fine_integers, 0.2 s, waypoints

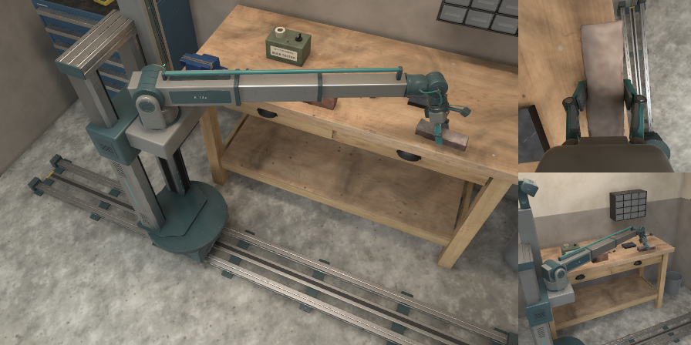R 1047 379 54, 38 -4 -93, -12 -99 0, 57. Base. Camera 953 -863 1291, -30 52 -80, 90 44 -5
104664,37891,5428,30565,-1841,6006,5651,0,0,0

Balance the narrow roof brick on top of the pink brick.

104529,37878,7895,30564,-1844,6026,3913,-20,0,-2
